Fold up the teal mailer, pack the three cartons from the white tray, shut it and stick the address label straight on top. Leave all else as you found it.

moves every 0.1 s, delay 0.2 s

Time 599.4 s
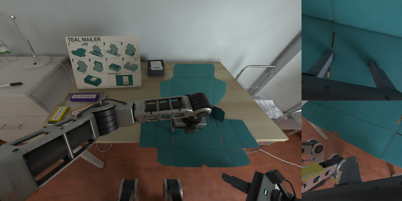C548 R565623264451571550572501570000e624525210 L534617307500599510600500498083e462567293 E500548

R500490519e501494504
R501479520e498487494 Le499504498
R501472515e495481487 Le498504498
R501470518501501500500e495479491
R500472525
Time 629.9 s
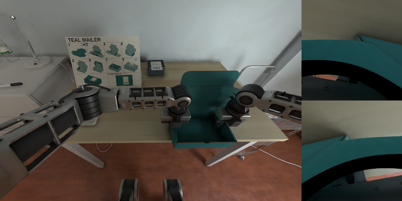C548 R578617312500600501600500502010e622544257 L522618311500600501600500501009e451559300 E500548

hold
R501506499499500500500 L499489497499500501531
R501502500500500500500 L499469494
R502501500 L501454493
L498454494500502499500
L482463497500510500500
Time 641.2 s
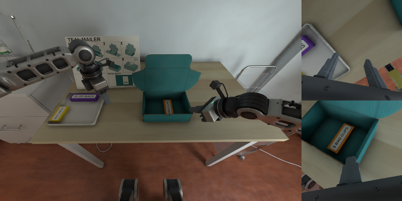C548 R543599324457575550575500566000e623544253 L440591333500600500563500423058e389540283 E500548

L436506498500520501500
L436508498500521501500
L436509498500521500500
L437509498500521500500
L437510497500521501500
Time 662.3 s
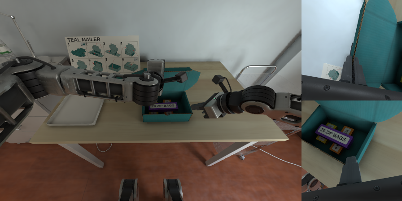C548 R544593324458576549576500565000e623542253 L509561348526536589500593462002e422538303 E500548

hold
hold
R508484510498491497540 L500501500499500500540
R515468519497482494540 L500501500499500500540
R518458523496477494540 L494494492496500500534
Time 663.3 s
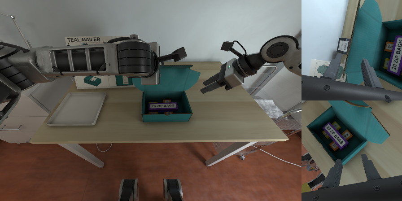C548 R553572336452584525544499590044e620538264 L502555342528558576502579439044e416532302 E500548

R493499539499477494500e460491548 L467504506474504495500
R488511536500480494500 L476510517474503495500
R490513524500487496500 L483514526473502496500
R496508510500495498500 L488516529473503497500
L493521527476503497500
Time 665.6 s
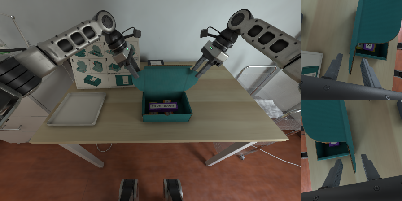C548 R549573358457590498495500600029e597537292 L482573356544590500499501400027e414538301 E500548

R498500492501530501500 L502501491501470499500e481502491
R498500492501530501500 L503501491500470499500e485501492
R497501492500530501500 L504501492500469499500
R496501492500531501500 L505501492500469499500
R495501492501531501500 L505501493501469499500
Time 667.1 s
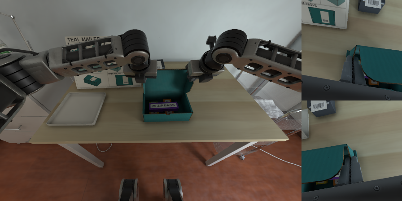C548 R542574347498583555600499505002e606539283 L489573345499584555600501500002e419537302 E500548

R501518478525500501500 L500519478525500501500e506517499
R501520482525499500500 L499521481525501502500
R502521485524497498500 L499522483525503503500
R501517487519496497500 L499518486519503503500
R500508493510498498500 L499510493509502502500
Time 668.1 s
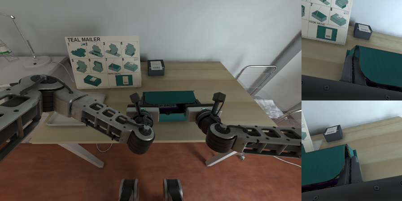C548 R542587332497530595600499504002e613557266 L490586331498531595600502502002e425550301 E500548

L500501500500500500540
hold
hold
hold
L498498493
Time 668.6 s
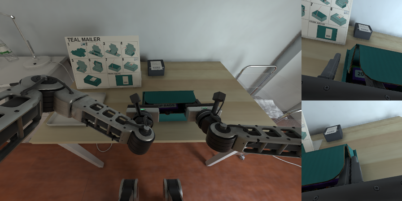C548 R542587332497531595600499504002e614556266 L490587330498531595600502502050e425551301 E500548

L493494478501500500500e501500500
L483493477501501499500e490497498
L468496495498504499500e462485492
L462497512491508501500e440468485
L473491516481513503500e439453479
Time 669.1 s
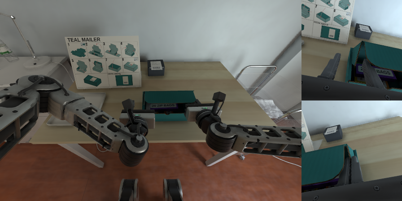C548 R542587332497531595600498504002e613556266 L485585323500531595600501500050e423550301 E500548

L488486513476517505500e448447476
L498484508476520508500
L503484504478523510500
L506484501480525510500
L507484500481525510500
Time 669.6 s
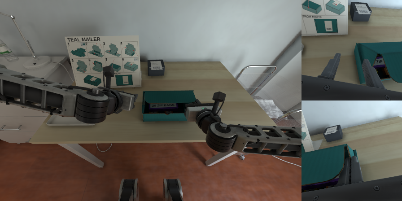C548 R542587332497531595600498504002e614557266 L475579330520563575595506470050e396527290 E500548

L507484499481525511500
L509485499481526512500
L513486498483526512500
L524489496486527514500
L540494495490528516500
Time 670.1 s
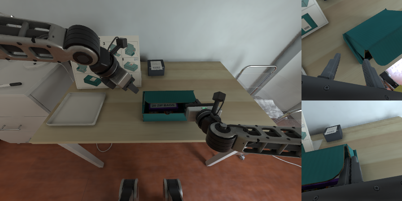C548 R542587332497531595600498504002e614557266 L479570330531588535569505428050e395509286 E500548

L553499496493528518500
L558500496496527518500e580492526
L556504496497525517500e580497517
L549510497498522515500e572505509
L535518498499517510500
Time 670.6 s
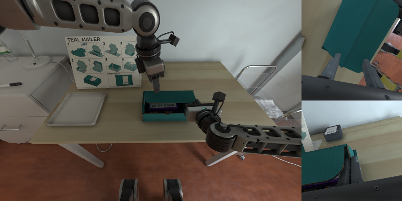C548 R542587332497531595600498504002e613557266 L504567328511599509523506403050e426504300 E500548

L517525500500508504500
L504524501
L499513501
L499503500500500500500
hold
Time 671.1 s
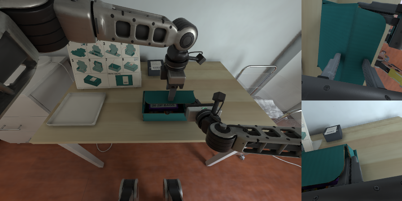C548 R542587332497531595600498503002e614557266 L516578328500600506502506400050e449509303 E500548

L500501500
R500499500500500501522
hold
hold
hold
R500498495502493501500
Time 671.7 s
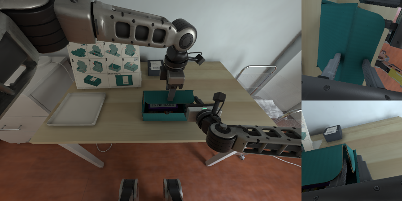C548 R543587332497531595600499503024e614557266 L516577328500600505502505400050e448510303 E500548

R502495482505479502500
R510499475502473501500
R524509482492477498500
R526517493486491496500
R514522499489510497500
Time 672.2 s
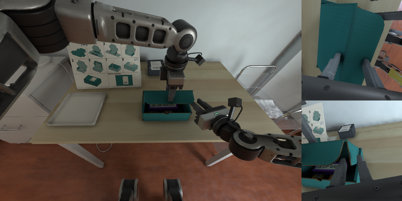C548 R545586325470528591595500532024e623547252 L516578328500600505502505400050e448510304 E500548

R502522500493518498500
R499514499496511499500
hold
R501501500
hold
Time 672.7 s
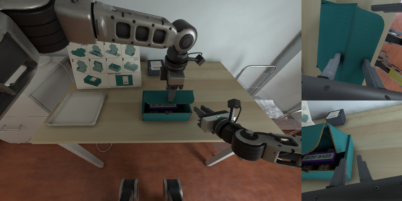C548 R551595324482542589598500520024e623545251 L516578328500600505502505400050e449510303 E500548

R499502501500501500500e498500506
R496506503500502500500
R495511504500502500500
R497515502
R499512500 L500502501506500500500
R501509500 L499504503517501500500
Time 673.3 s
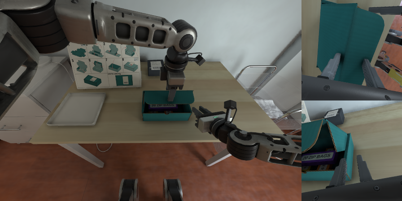C548 R549598325484543589598500518024e622547254 L516578328500600505502505400050e449510303 E500548

L499507506523501501500e501480493
L499510510523501501500
L500514513513501500500
L499518516495500500500
L499521513490500500500
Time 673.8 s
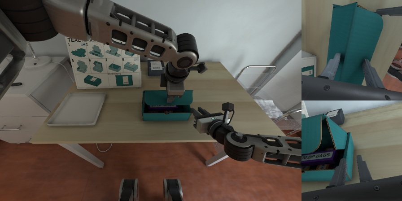C548 R549599326483540590598501518024e621549255 L516580330500594535501535406050e450503302 E500548

L499523504502500501500
L500524495513500501500
L500524491515500500500e514497497
L500520491505500500500e509501499
L500512492489500500500e497509503
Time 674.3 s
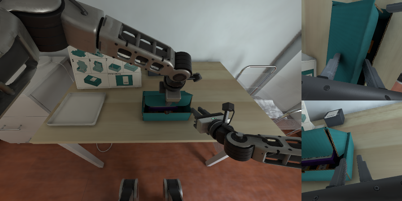C548 R549599326483540590598501518024e621549255 L516590333499592539501539408051e452509303 E500548

L500506492478500500500e490514505
L500504492474500500500
L500506491474501500500
L500511490474501500500
L501514491478500500500
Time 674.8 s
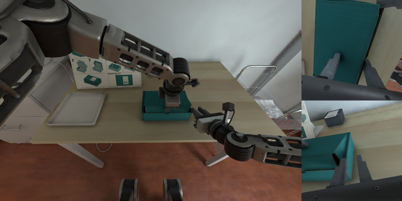C548 R549599326483540590598501518024e621549255 L516595329500597522501522403051e451513304 E500548

L501515494487500500500
L501511497
L501506498
hold
hold
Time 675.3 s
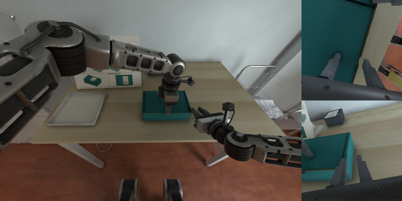C548 R549599326483541590598501518024e621549255 L516601326500600494501494400050e452523306 E500548

R500490502499500497504 L495486502499500499500e492490500
R498473507500498493500 L486470506499500498500e482480500
R492468521504493484500 L471473514501500496500
R487478532507489475500 L458487520502500494500
R484486538508487472500 L451495525502499493500
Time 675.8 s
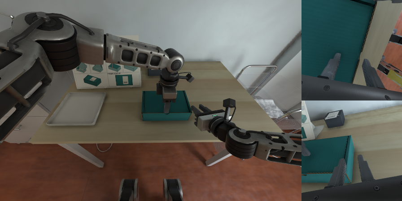C548 R549593327484541590598497519028e622547255 L513595327501600494501494400050e447519305 E500548

R484488537508486472500e486496531 L451496525503499493500e450499494
R484488537509486471500e485492530 L451496524503499493500e454500489
R484488538509486471500e484492529 L454496523502499494500e459502488
R481491541509487472500e480493531 L471498514501500496500
R478493544509487473500e475491534
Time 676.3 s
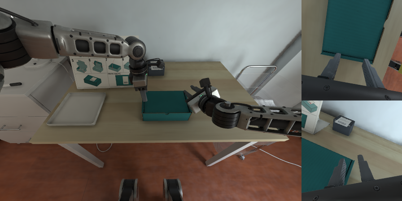C548 R541584346482536591577447536028e615545270 L488590339514599500502499400050e421518302 E500548

R473498548508488475500
R469502552506489477500
R467505553506490479500
R467505553506490480500e455493532
R467507553506490480500e449493530 L500500500
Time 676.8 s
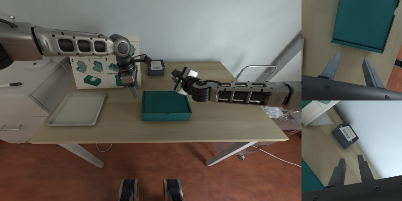C548 R527582372477532592532413538028e600541289 L480589343517598500502500400050e415518300 E500548

R468508551506491482500e446498525
R476517541504494487500
R486526531502496492500
R494534522501498496500
R498534515
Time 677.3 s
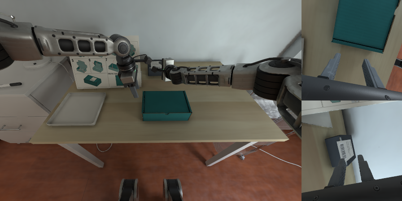C548 R510586399472530591495405530028e573540303 L480589343517599500502500400050e415518300 E500548

R500523506
R501510501
hold
hold
hold
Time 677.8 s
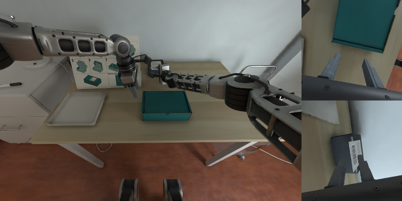C548 R508598406472530591491405529028e562551303 L480590343517599500502500400050e415518300 E500548

hold
R499502507499500500500 L500500500500500500460
R497503515 L500500500500500500460
R497502517 L500500500500500500461
R499502514 L500500500
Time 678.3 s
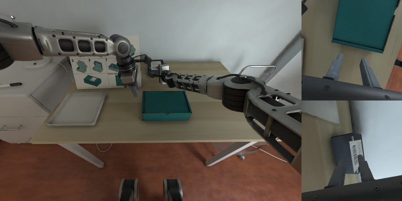C548 R508599409472531591491405530028e560552303 L480589343517599500502500400023e415518300 E500548

hold
R500501502
hold
hold
hold
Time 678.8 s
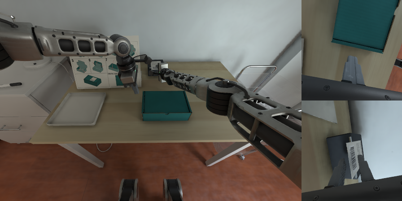C548 R507600413472531591491405530028e549555302 L480589343517599500502500400000e415518300 E500548

hold
R501500500500500500472
hold
hold
hold
R499502500
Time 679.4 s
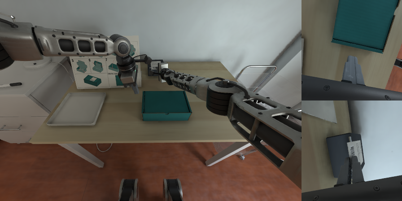C548 R508599414472530591492405529003e549555302 L480589343517599501502500400000e415518301 E500548

R499492500
R499480501499499498500
R500471502
R501471495
R504475483e532467504
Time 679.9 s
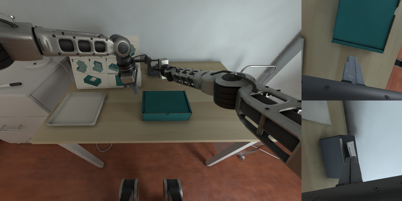C548 R507592414472531591492405530000e553550304 L480590343517598500502500400000e415518300 E500548

R506483469e540470499
R507491457 L500500500
R507498449500501500500
R508499445
R508499443e535493487
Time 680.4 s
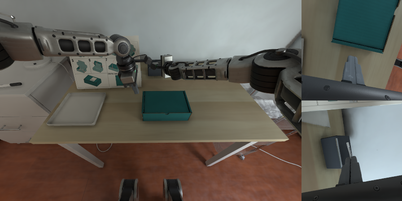C548 R510583398472531591491405530000e571535304 L480590343517598500502500400000e415518300 E500548

R508499441501501500500
R508500441 L502500500
R509499441500501500500e524501486 L510500502
R509500441500501501500e520502487 L518501504500500499500
R508500441501501501500e517506488 L522501504
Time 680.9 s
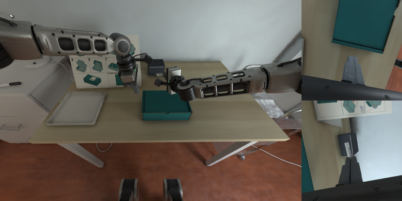C548 R516582367474531591491405530000e590532297 L481589343517598500502500400000e415518300 E500548

R508502442e513510489 L522502504500500499500
R507504448501501500500 L522501504
R506507458 L520501504500501499500
R503505477 L511501502
L503501500
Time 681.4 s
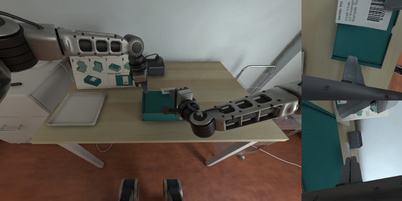C548 R520584336476531592492405530000e599536291 L493590345519598500501500400000e424520304 E500548

R499500500
hold
R500502500
R499509500500501501500
R499515500 L504500501
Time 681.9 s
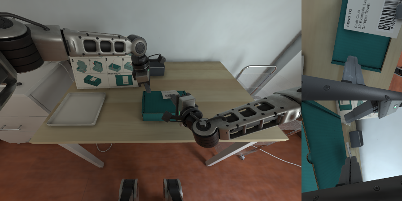C548 R521585332476531592492405530000e599539290 L495590345519598500501500400000e427521304 E500548

R499517498 L518502503500500502500
R499518496e495508503 L533503505500500503500
R500518495 L539504505500499504500
R500516495 L539504505500499504500
R500509497 L539504506501500503500e549507497
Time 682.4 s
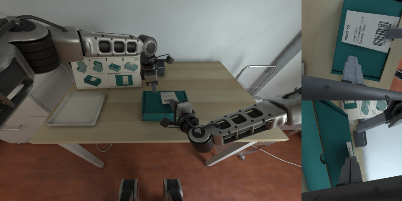C548 R520593331476530592493405530000e597544290 L504591347516599500501500400000e435522306 E500548

R500503499 L535506505501500503500e548507494
L524514503
L512522502500500501500
L504520502
L501513500
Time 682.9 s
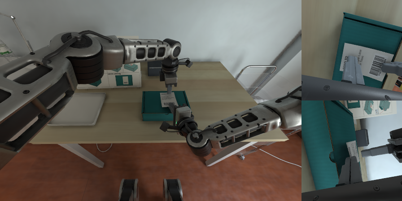C548 R520597330476530592493405530000e596547291 L521597349511599500501500400000e460527304 E500548

L500506500
hold
hold
R500501500499500500516
hold
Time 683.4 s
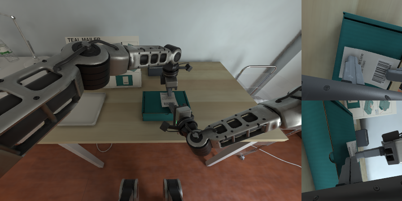C548 R520597330476530592493405530000e596547291 L522600350511599500501500400000e463531303 E500548

hold
L500505500
R501499501
R501498501500500499500
R502497497500499499500e507503494
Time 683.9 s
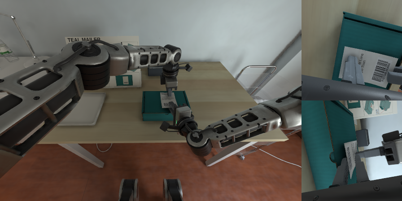C548 R520597330476531592493405530016e596546291 L522601350511599500501500400000e463531303 E500548

R506494485e514507487
R514491476e520505481 L500503500
R531492481e537499463 L500498500
R548495489e549492443 L500493496
R556496494500500500500e549482433 L500493480
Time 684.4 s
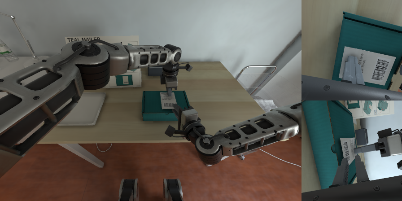C548 R525593323476531592492405530016e602548286 L522600350510599500501500400000e463531303 E500548

R557497497e541477428 L500499468
R558498498 L499507477
R560499498 L500511492500500500500
R559498498 L500508499
R553498498
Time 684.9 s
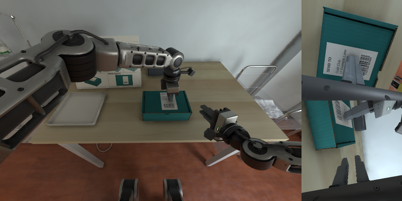C548 R556592321476532592492405530016e625538250 L522600340511599500501500400000e456527305 E500548

R532500499 L500505500
R510501500 L500503500
L500497500
L500492496
L501493481e493487501
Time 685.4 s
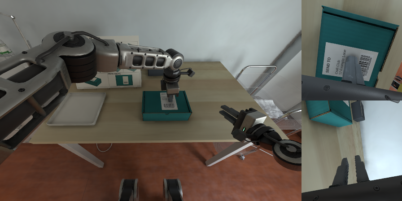C548 R574591320476532592492405530016e627530229 L522601340510599500501500400000e456527305 E500548

L501500469
L500508477
L500511493
L500508500
L500505500
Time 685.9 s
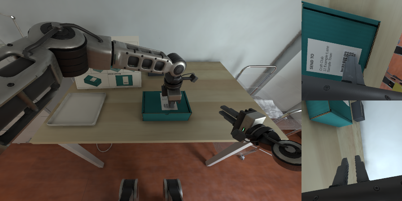C548 R574592320476532592492405531016e627530229 L522601330511599501501500400000e452524305 E500548

hold
L500503500
L500494500
L500486500
L500487501
hold
